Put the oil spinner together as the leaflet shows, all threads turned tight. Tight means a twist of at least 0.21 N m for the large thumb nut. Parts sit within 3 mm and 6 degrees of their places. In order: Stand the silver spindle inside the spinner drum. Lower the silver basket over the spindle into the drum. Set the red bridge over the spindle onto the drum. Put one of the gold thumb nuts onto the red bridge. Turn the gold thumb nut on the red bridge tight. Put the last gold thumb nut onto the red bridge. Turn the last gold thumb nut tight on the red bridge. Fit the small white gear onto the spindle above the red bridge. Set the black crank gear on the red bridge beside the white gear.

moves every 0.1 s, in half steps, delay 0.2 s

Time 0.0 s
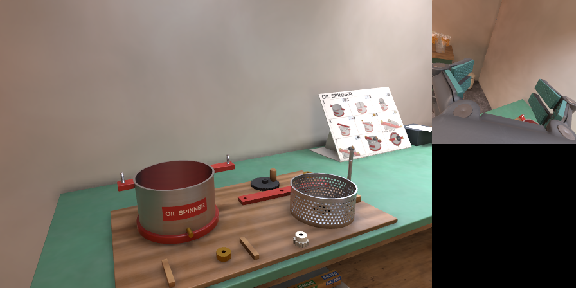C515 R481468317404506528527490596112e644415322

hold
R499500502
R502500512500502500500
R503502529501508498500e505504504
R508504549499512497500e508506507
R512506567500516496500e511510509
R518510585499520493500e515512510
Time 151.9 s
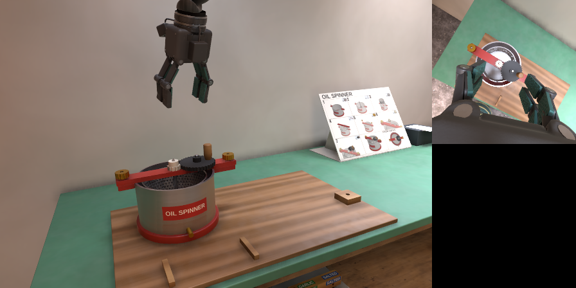C515 R480513410481594528583500556079e604435361

R498500499
hold
hold
hold
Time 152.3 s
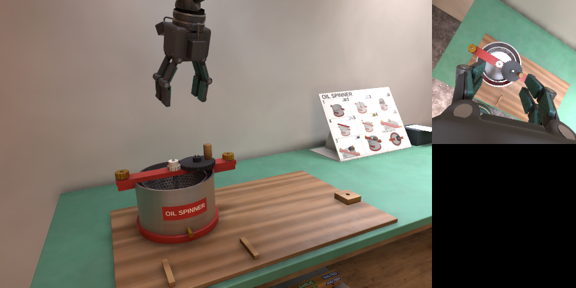C515 R480513410480594528582500557079e604435361

hold
hold
hold
hold
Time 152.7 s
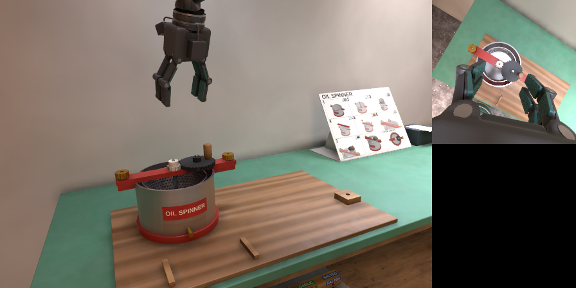C515 R480513410480594528582500557079e604435361

hold
hold
hold
hold
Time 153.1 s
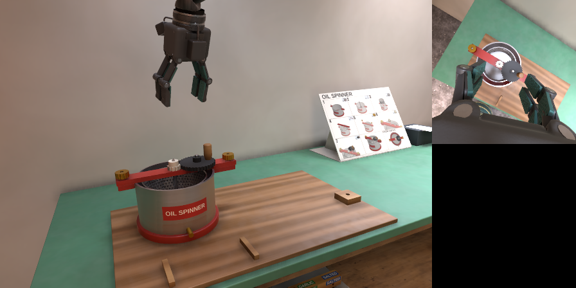C515 R480513410480594528582500557079e604435361

done
